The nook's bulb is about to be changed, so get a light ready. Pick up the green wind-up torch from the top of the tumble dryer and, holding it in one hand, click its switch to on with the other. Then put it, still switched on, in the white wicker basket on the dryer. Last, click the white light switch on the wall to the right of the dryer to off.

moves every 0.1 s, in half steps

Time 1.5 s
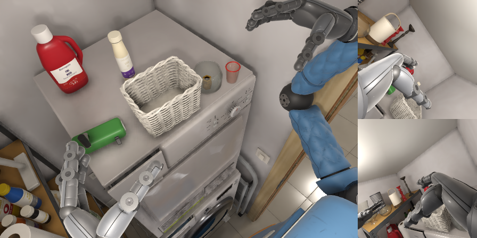C555 R539576343419522445441460570096t517487622i529606624m506607625r482607621e575650367 L471575286523489597597505477096t517513622i529394624m506393625r482393621e432630206

R502498496 L502498496
Rt507504501i500503499m500501500
Rt537526501i501512494m500509498r500504499
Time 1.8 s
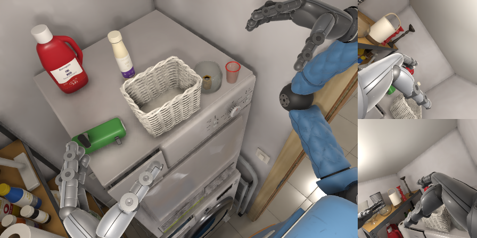C555 R539576343419522445441460570096t518488622i529606623m506607625r482607621e575650367 L471575286523489597597505477096t517513622i529394624m506393625r482393621e432630206

R504498498t558556488i503527483m500525493r499513495
Rt552582468i504532476m500533487r497528485
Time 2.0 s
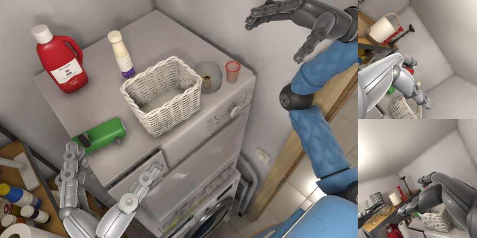C555 R539576343419522445441460570091t552509623i530616619m506617623r482612620e575650367 L470575286523489597597505477096t517513622i529394624m506393625r482393621e432630206

Rt513589453i503524481m500530484r497530480 L504498498
Rt484566462m500522484
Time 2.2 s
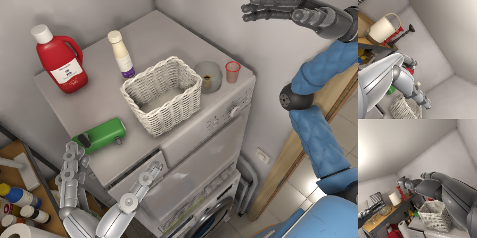C555 R539576343419522445441460570054t583567595i532635605m506640613r479633608e575650367 L471575286523489597597505477096t517513622i529394624m506393625r482393621e432630206

Rt480533481i501506494m500510491r499509492
Rt487510496m500501499
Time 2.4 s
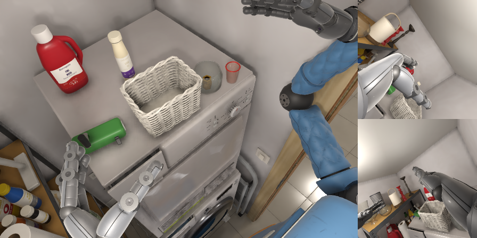C555 R539576343419522445441460570031t569596577i533637603m506649606r479640601e575650367 L471575286523489597597505477096t517513622i529394624m506393625r482393621e432630206

Rt495496507i499495504m500469518r501489509
Rt491489514i498487511m500415513r506443521
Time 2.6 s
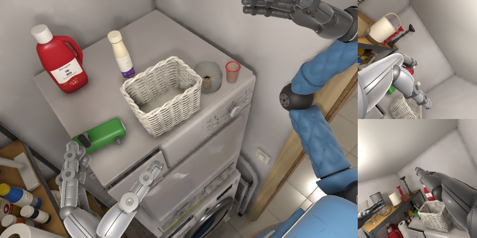C555 R539576343419522445441460570028t563600576i533640600m506648606r478641600e575650367 L471575286523489597597505477096t517513622i529394624m506393625r482393621e432630206

Rt483483517i497473518m500396471r509404495
Rt477482512m500425443r507411455
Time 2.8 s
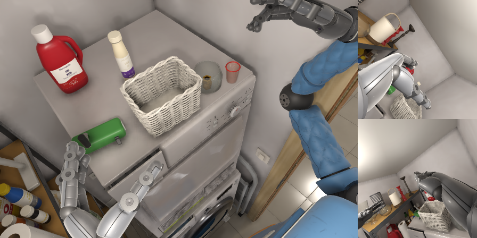C555 R539576343419522445441460570000t554590588i531626612m506568618r484585620e575650367 L471575286523489597597505477096t517513622i529394624m506393625r482393621e432630206

Rt482490505m500472448r503452440
Rt490495500i499494503
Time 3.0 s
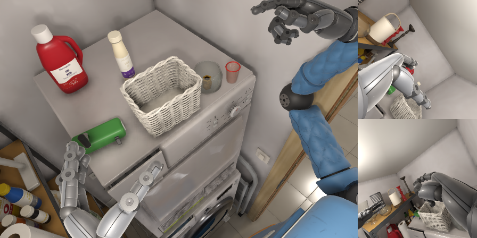C555 R539576343419522445441460570000t540581594i530613619m506540572r487537574e575650367 L471575286523489597597505477096t517513622i529394624m506393625r482393621e432630206

Rt497496502m500500493
Rt498497501r500501496 Lr500501500
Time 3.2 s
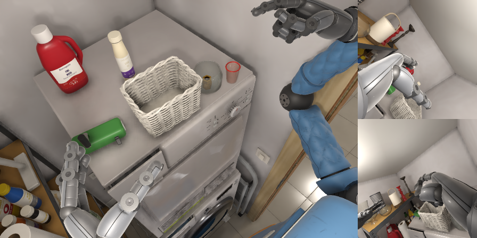C555 R539576343419522445441460570000t537580593i530611620m506540566r487537561e575650367 L471575286523489597597505477096t517513622i529394624m506393625r482393621e432630206

Rt499498503 L502494498496500502500t500496501i500504501m500505500r500505500
Rt499499500 L502488498490500504500
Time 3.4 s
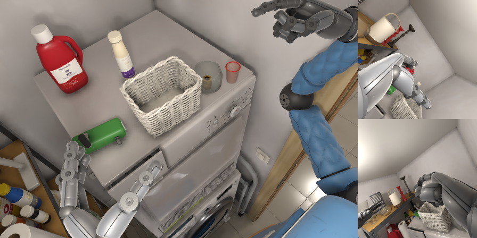C555 R539576343419522445441460570000t536578594i530610620m506540565r487538560e575650367 L471575286523489597597505477096t517513622i529394624m506393625r482394621e432630206

L504484498482502508500i500504501m500505500r500505500
L506480500472504510500t500494501i499506500m500505500r500505500
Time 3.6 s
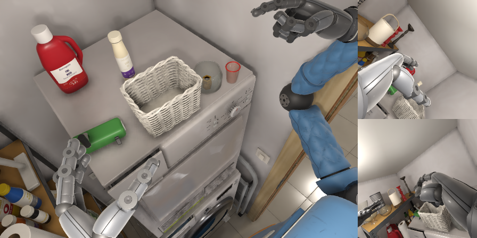C555 R539576343419522445441460570000t536577595i530610620m506540565r487538560e575650367 L471573286524497597597507476094t517509623i529398625m506398625r482398621e433628206

L504478502468504511500t500496501i500504500m500501500r500505500
L502478506468504513500t500489502i500505501m500502500
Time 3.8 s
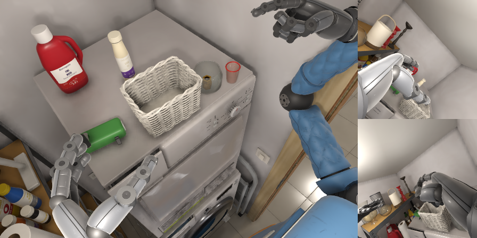C555 R539576343419522445441460570000t535577594i530610620m506540565r487538560e575650367 L471571286526510596596507474087t517505624i528403625m506400625r483402621e436624208

L500482510468504515500t500498500i500501500m500503500
L498484514468504515500t500493501i500505501m500503500
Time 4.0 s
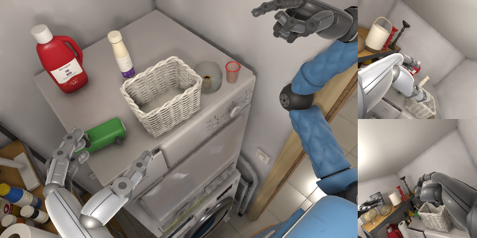C555 R539576343419522445441460570000t535577594i530610620m506540565r487538560e575650367 L471570288526524594595509471081t517501625i528404625m506401625r483403621e438620210

L494490520468506513500t500487501i499509501m500505500
L492494524468508513500t500503499i500499499m500501500
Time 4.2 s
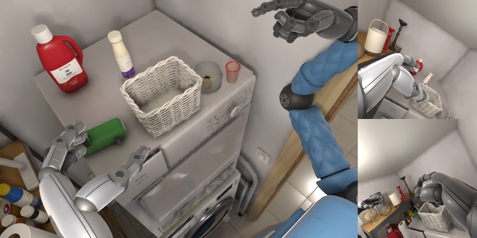C555 R539576343419522445441460570000t535577594i530610620m506540565r487538560e575650367 L470569290527537589594510467075t517497625i528408626m506403625r483403621e441617213

L487500530468508515500
L483506536468508517500
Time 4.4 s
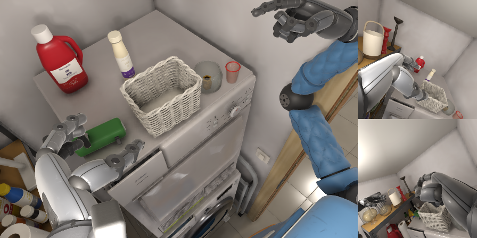C555 R539576343419522445441460570000t535577594i530610620m506540565r487538560e575650367 L468570294528549583592510463078t517499624i528406625m506404625r483403621e444614217

L479514544470510517500i500497500m500499500
L473522552472512516500
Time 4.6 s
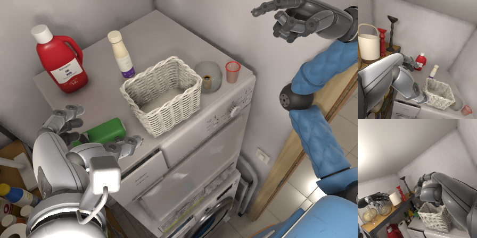C555 R539576343419522445441460570000t535577594i530610620m506540565r487538560e575650367 L466571297527558577591511459082t517503624i528404624m506404625r483403621e447612221

L467530557474512518500
L463536561474514518500
